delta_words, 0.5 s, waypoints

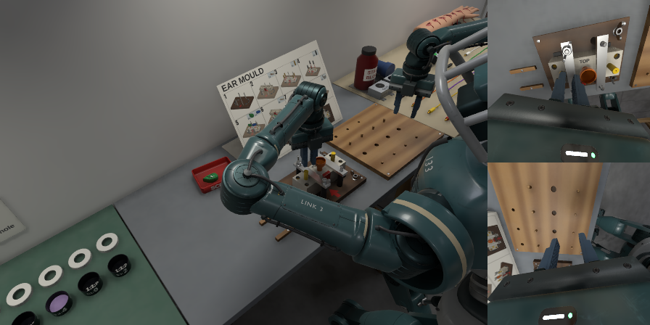R 421 615 842, 0 100 0, 82 0 -58, 38. L 115 644 688, 1 100 1, 97 -1 24, 14. Base. Camera 751, -7 67 73, 99 10 0

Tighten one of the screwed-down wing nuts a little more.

R right 0 L right 42 down 4 near 49 ccw 21 B500500500
